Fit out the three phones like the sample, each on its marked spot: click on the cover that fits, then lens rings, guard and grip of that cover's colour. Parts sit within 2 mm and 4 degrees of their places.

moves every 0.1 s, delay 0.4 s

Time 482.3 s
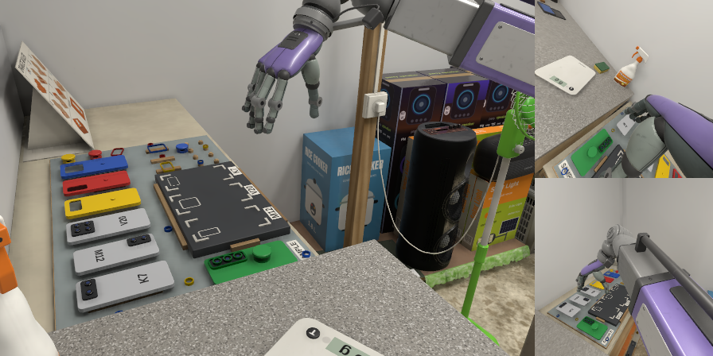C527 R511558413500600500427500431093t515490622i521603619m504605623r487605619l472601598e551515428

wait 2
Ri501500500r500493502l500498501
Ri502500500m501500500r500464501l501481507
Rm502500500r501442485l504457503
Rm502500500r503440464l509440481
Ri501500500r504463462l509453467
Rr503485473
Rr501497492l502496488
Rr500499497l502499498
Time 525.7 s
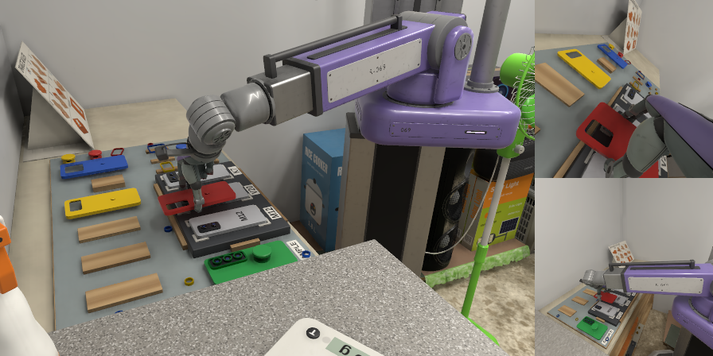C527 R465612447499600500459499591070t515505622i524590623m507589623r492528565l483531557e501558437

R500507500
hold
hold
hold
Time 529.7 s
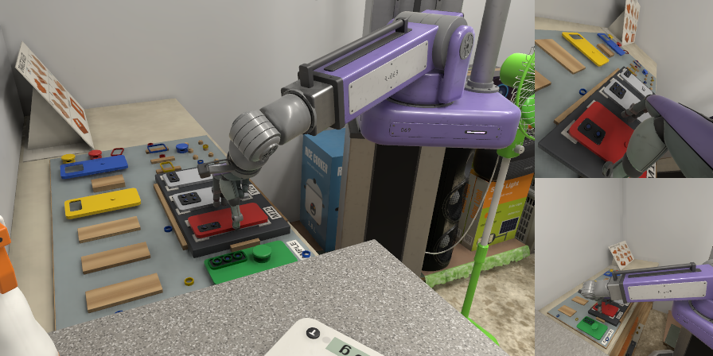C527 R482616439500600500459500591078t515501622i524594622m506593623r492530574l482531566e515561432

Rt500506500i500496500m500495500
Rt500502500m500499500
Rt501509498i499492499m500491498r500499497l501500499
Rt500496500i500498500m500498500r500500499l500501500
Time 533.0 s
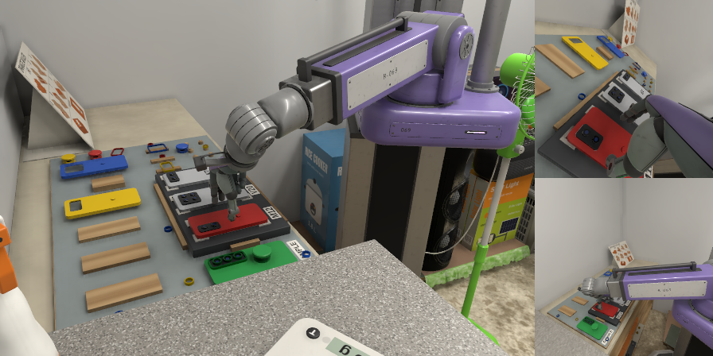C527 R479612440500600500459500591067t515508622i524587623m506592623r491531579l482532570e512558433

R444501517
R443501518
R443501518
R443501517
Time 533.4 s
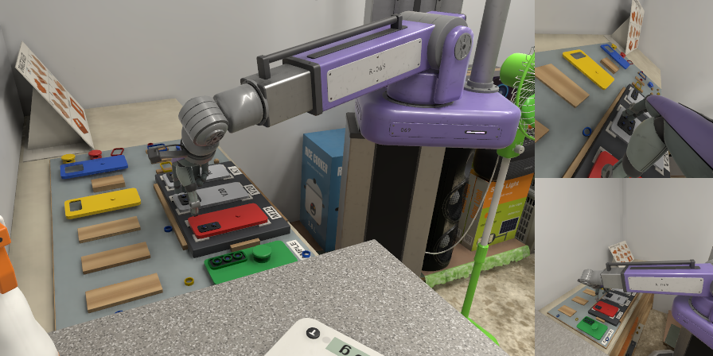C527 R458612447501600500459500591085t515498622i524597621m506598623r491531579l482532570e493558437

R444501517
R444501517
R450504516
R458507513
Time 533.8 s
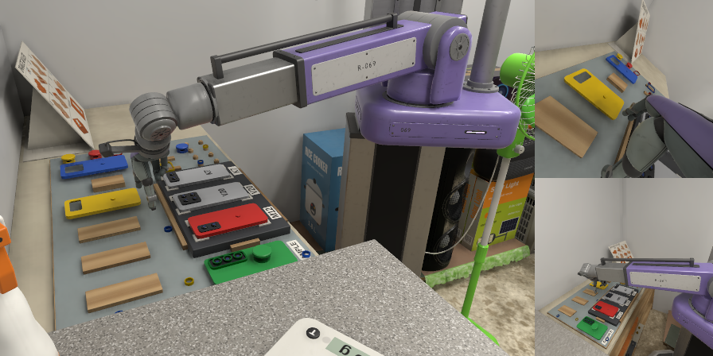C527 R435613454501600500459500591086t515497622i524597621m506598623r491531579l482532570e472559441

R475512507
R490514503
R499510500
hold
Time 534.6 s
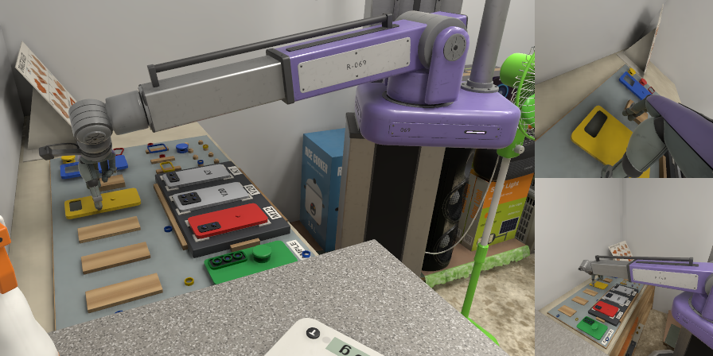C527 R406619463501600500458500591086t515497622i524597621m506598623r491531579l482532570e445565447

R502499500
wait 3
R501503500
R501508501
R501510501
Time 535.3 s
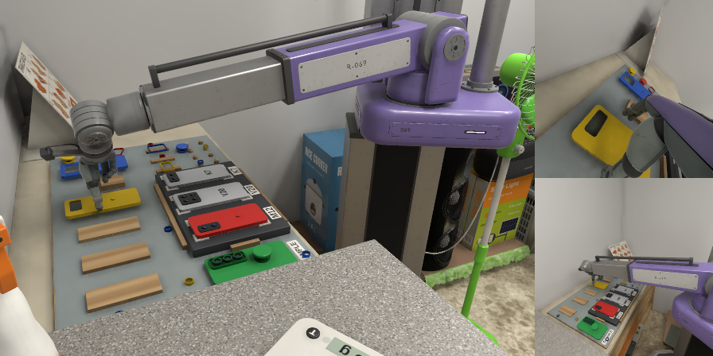C527 R407619463500600500458500591086t515497622i524597621m506598623r491531579l482532570e445565447

R501508501
R501505500
R501503500
hold
hold
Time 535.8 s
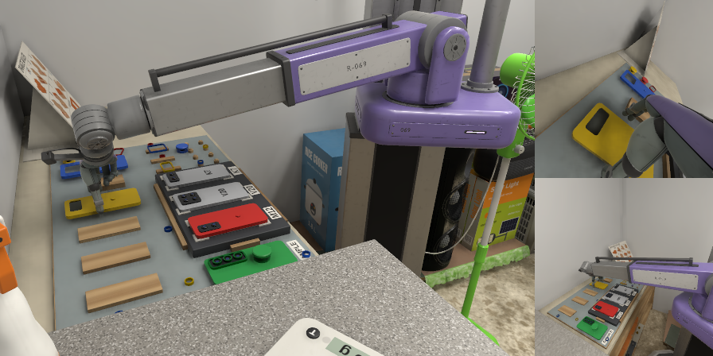C527 R407622463500600500459500591086t515497622i524597621m506598623r491531579l482532570e445567447

hold
Rt500503500i500497501m500497500
Rt500507500i500494502m500493500
Rt500510500i500491502m500490500
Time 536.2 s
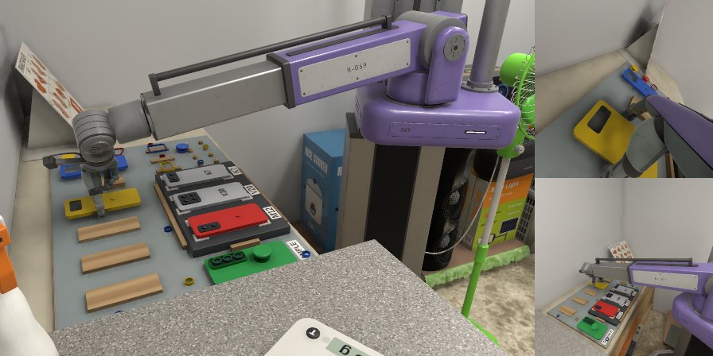C527 R407623463500600500459500591086t515497622i524597621m506598623r491531579l482532570e445569448

Rt500509500m500495500
Rt500504500i500499500m500499500r500500498
Rt501509500i499497500m500497500r500499496l501500497
Rt501513500i499495501m500495500l502499496
Ri499493501r500499496
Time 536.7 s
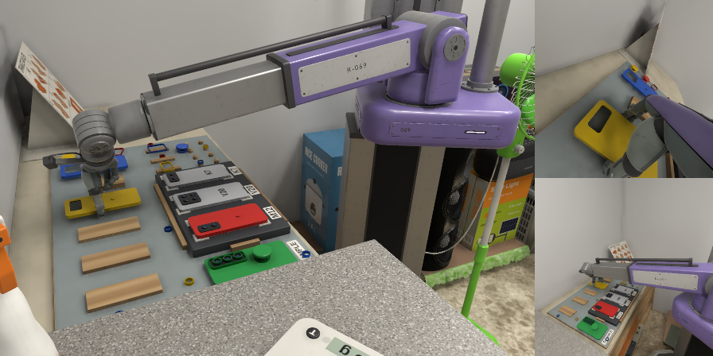C527 R407623463500600500459500591074t515503622i524591622m506591623r491531579l482532570e445569448

Rt500515499i500490501m500491499r500499496l502499496
R501497500r500499496l501499496
R501494500r500499496l501499496
R501489500r500499496l501500497
R504484501i499492501r500499496l501500497
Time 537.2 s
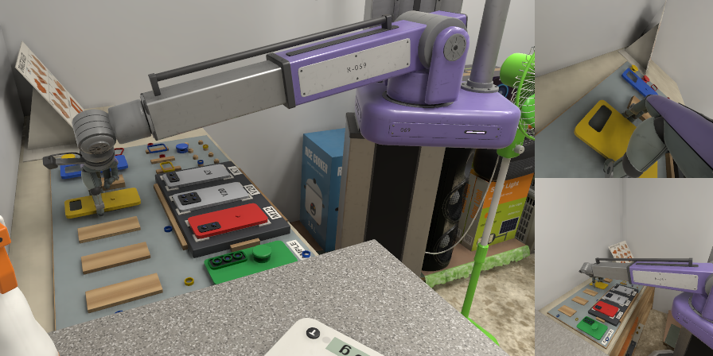C527 R407623463500600500459500591072t515504622i523592622m506592623r491530575l483531566e445569448

R509477504t501516499r500499496
R520477511r500499496l500500498
R534483518r500500496l500501499
R545492524
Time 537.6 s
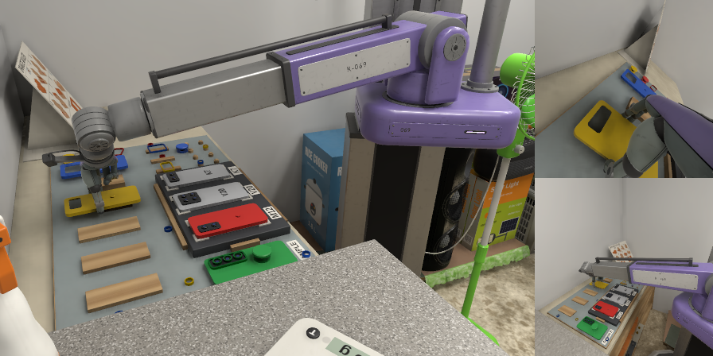C527 R407621463500600500458500591071t515504622i524591622m507590623r491529571l484530561e445567448

R550497526
R550499527500501500500m499492500r500500497l500500499
R550500527
R549499526
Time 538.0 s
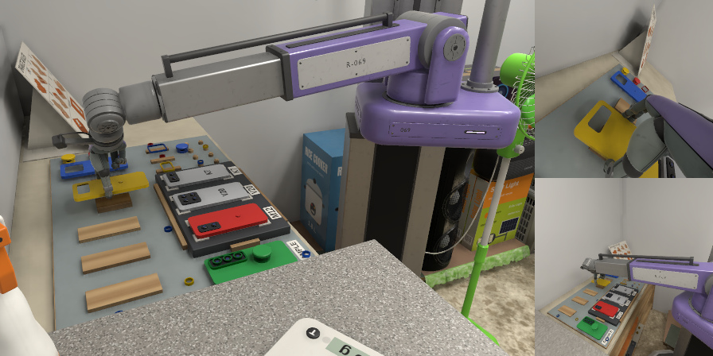C527 R414614467500600500459500591072t515504622i524591622m507591623r492528567l483530558e453560451

R549499526
R546499524
R541500522
R530502516
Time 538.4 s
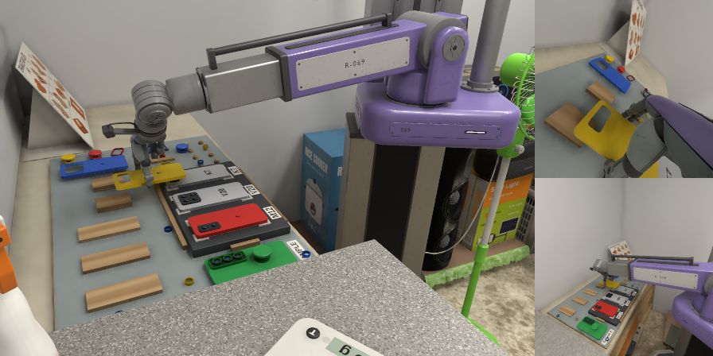C527 R434613477499600500459500591072t515504622i523591622m506591623r492528565l483531556e473559461

R517506509
R506507503
hold
hold
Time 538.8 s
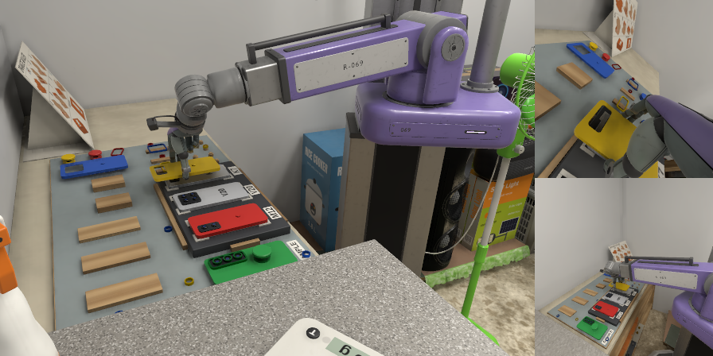C527 R452613487499600500459500591072t515505622i523591622m506591623r492528565l483531556e491559470

hold
R500503500500499500500
R500507501
R500507501500499500500
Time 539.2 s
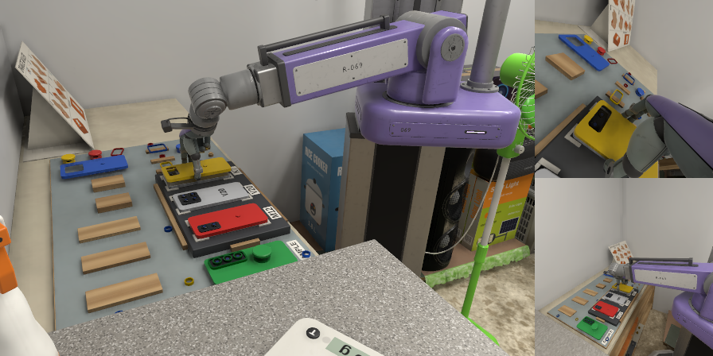C527 R456615490500600500459500591072t515505622i523591622m506591623r492528565l483531556e495560473

R500505501
R500503500
R500503500
R500503499
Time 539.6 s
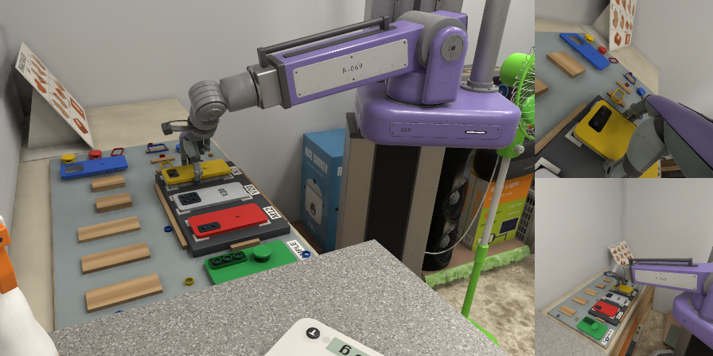C527 R456617490500600500458500591072t515505622i523591622m506591623r492528565l483531556e495562473

hold
R500501500
R501500500t500515499i500491501r500501498
hold
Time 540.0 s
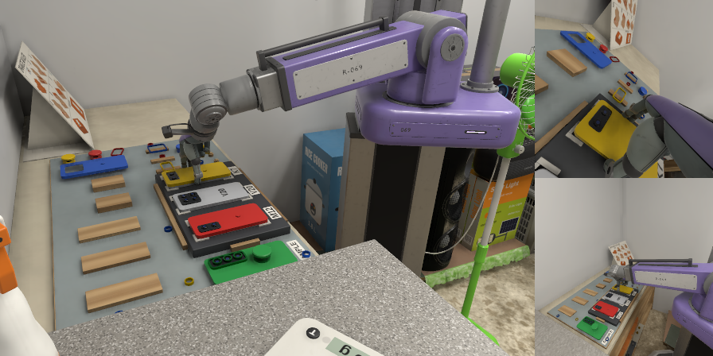C527 R456619490500600500458500591072t515504622i523591622m506591623r492528565l483531556e495563473

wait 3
R500500500
hold
R500501499
hold
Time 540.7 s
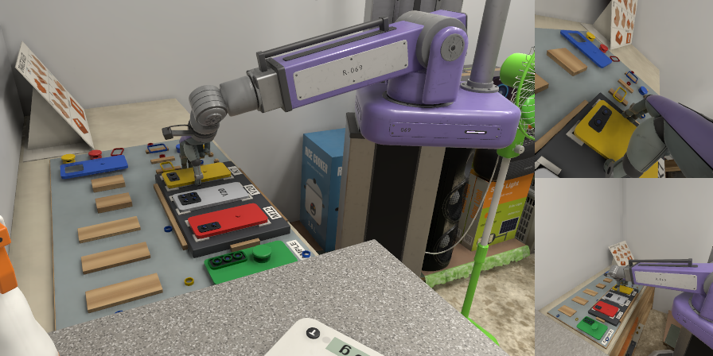C527 R456619490500600500458500591072t515504622i524591622m506591623r492529564l483531556e495564473

hold
R500500500
hold
R500501500t500507500i500496501m500496500r500500499
Rt500501500i500501500m500501500r500500501
Rt500499500r499500500
Rr500500499
R501498500t500499500i500501500m500501500r500500499
R504495501t500499500
R506492502t500496500i500504499m500504500
R507490502i500503499m500503500
R505492502t500498500m500501500r500500503l500501504
Rr500501506l500500505
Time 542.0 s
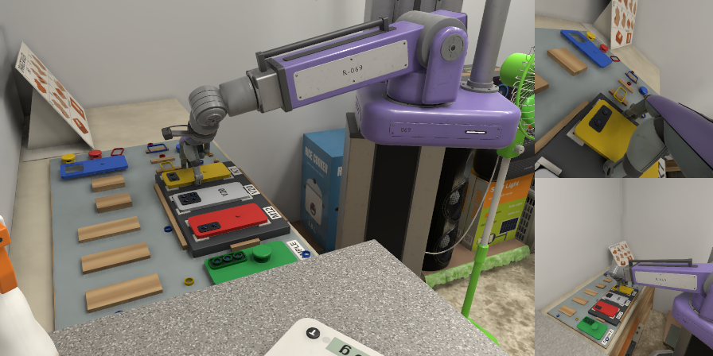C527 R456619490500600500458500591075t515503622i524593622m506593623r492529564l483531556e495564473

R501499500t500501500i500499500l500501510
Rl500500505
Rr499501503l500500506
Rt500502500i500488502m500498500r499502507l500501507
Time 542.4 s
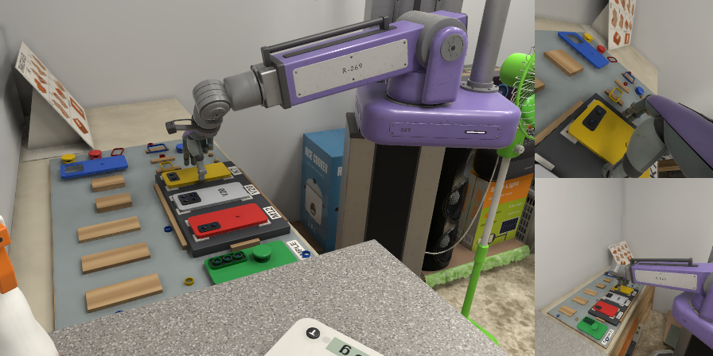C527 R458616491500600500458500591082t515499622i524596621m506596623r492529565l483531557e497561474

Rt500505500i500485502m500495500l500502506
Rt500508500m500492500
Rt500510500m500490500
Rt500510500i500497500m500489500
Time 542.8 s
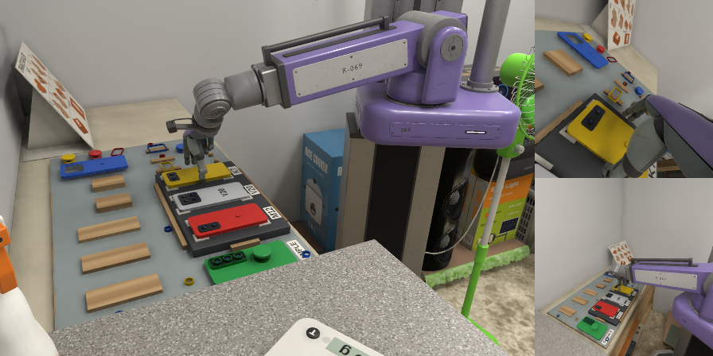C527 R458616491500600500458500591080t515500622i524595621m506595623r492530572l482531565e497561474

Rt500508500m500494500
Rt500507500i500497500m500495500
Rt501501500i500499500
Rt502519496i499488499m500486497r500499496l501499498
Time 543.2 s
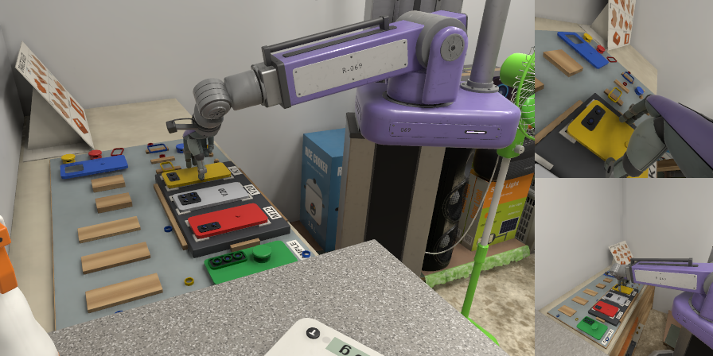C527 R458616491500600500458500591061t515508622i524581623m506587623r491532578l482532570e497561474

Rt500498500i500499500m500498500r500499499l500500501
Rt499498501
Rt499494501r500500501
Rt500499500
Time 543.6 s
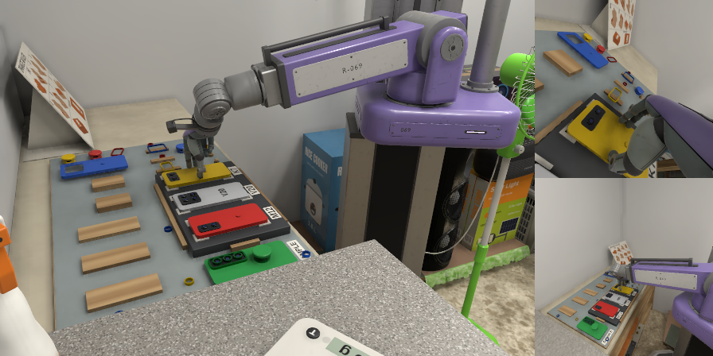C527 R458616491500600500458500591047t515516622i524578623m506579623r491532578l482532570e497561474

R500503500
R500506500
R500508500
R501511500
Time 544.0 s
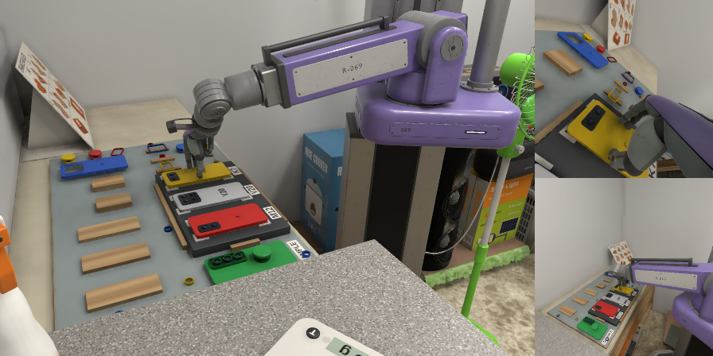C527 R458616491500600500458500591043t515518622i524576623m506577623r491531578l482532570e497561474

R500512499m501501501
R500512499
hold
Rt499500502
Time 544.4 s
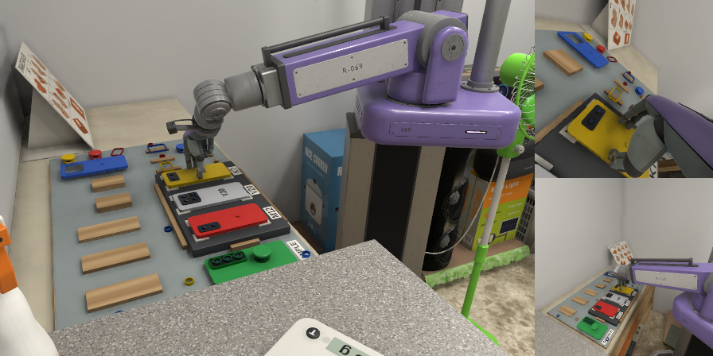C527 R458617491500600500458500591044t515518622i524577623m506577622r491531578l482532571e497562474

R500509499
R500506499
R500503500t499500501i500499500m500501501
R500501500t500505499i500497499m500497500r500500498l501500499
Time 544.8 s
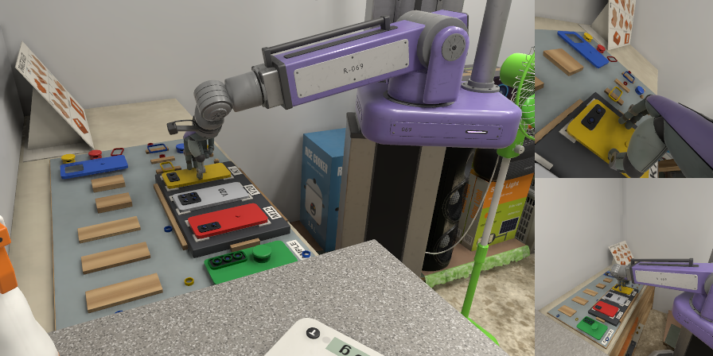C527 R458617491500600500458500591044t516518621i524577623m507577622r491531578l482532571e497562474

R500500500t500508498i500495499m500496499r500499496l502499496
Rt500506499i500498500m500497500
Rt499496501i500503501m500502501r500500501l500501502
Rl500501502
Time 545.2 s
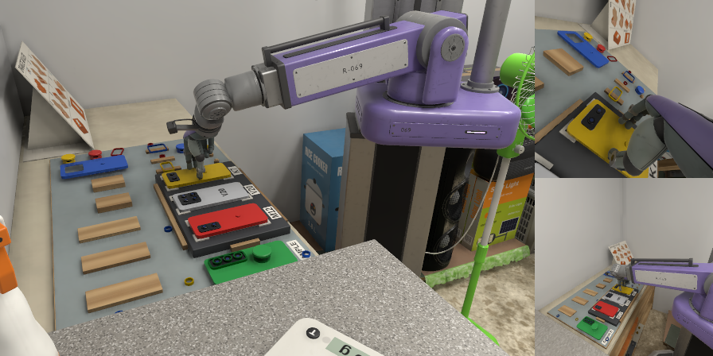C527 R458617491500600499458501591043t516519622i524577623m507577623r491531578l482532571e497561474

Rl500501502
R500496500t500495500i500502500m500504500l500501502
R499488500t500492500i500505500m499508500
R489484502t500491500i500508500m500509500l500500501
